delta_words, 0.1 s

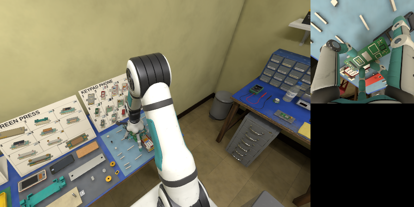R -116 799 555, -2 100 0, 81 1 59, 43, tips 0 -32 133, 101 -33 139, 17 23 133, -17 23 133, -101 -33 138. Base. Camera 850, 0 69 73, 100 0 0

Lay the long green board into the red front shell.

R right 49 down 4 near 14 ccw 2 close 4t500502499i500500500m500500499r501498499l500500500 B500500500
